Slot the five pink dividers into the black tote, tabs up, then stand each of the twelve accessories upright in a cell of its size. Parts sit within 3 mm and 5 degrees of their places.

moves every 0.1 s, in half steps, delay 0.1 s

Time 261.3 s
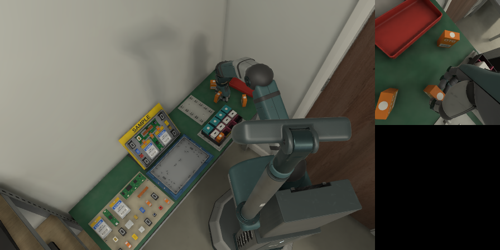C561 R528815473451580535565560454014t517546620i523574601m505577607e558696402

R507420451500502500500
R510432417500504500500
R515458385502506501500
R518482364
R521496355500504500500
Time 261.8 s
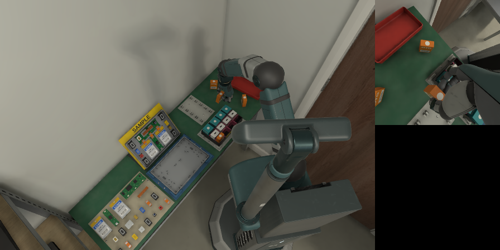C561 R531799454452579537563561453014t517546620i523574601m505577607e562677385

R521500357500502500500
R518502364
R517500381500500500500
R512500417
R508500454
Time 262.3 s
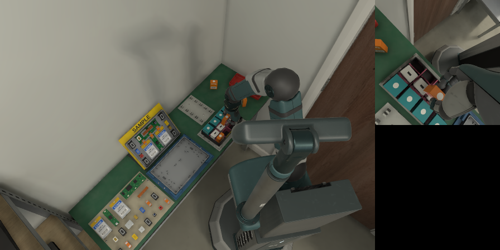C561 R536799420451578539562562452014t517546620i523574601m505577607e565666368

R502502484
R499502496
hold
hold
R501514503496498499500
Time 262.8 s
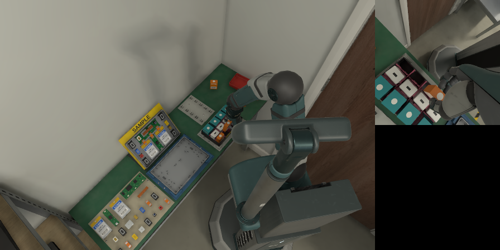C561 R536799416452578539562562452014t517546620i523574601m505577607e565665367

R501530503493498495500
R501538503
R499536502
R500528500
R498522499
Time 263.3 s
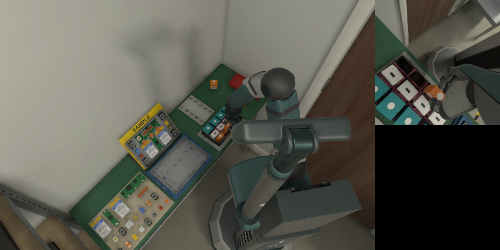C561 R537808417453581536564559451014t517546620i523574601m505577607e561670374

R500522500
R501526498
R501528498
R501526498
R501520498
